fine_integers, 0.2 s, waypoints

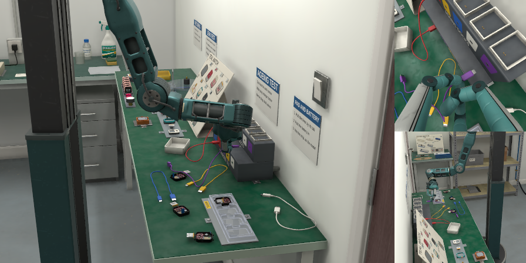R 425 144 119, 14 55 -82, 65 -67 -34, 8, tips 0 -6 145, -18 -11 99, -8 5 149. Base. Camera 294 -1477 775, 1 94 -35, 100 -1 1
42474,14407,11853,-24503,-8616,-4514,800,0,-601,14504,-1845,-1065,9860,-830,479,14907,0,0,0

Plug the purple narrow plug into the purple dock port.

43362,14376,11087,-24568,-8633,-4524,0,0,245,13985,-1860,-1081,9924,461,-216,14036,-3,0,4
